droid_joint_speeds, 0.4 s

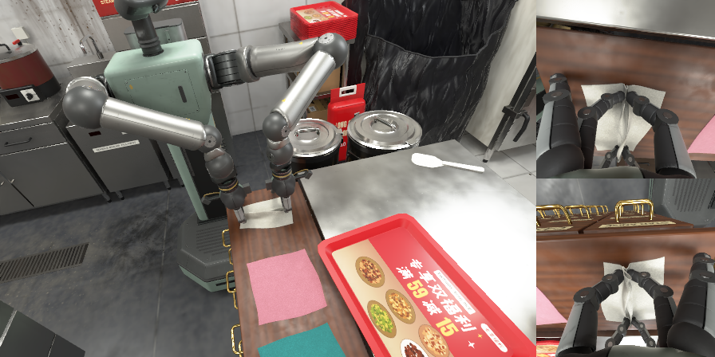R joints 109 -15 -119 86 -51 18 13, 440 171 4, 1 11 -99, -100 -3 -1, 1, tips 0 -10 146, 23 94 136, 0 8 147, -23 94 136. L joints 115 58 -130 121 -68 2 -30, 436 318 3, 1 0 -100, 100 3 1, 0, tips 0 9 145, 23 -87 141, 0 -8 147, -23 -87 141. Torso joints 636. Camera 1073 215 729, -74 7 -67, 19 98 -11

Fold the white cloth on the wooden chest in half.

[0.00, 0.00, 0.00, -0.01, 0.00, 0.00, 0.00, 0.71, 0.000, -0.094, 0.014, 0.000, 0.019, -0.015, 0.000, 0.103, 0.019, 0.000, 0.019, -0.015, 0.00, 0.00, 0.00, 0.00, 0.00, 0.00, 0.00, 1.00, 0.000, 0.000, 0.000, 0.000, 0.000, 0.000, 0.000, 0.000, 0.000, 0.000, 0.000, 0.000, 0.000]
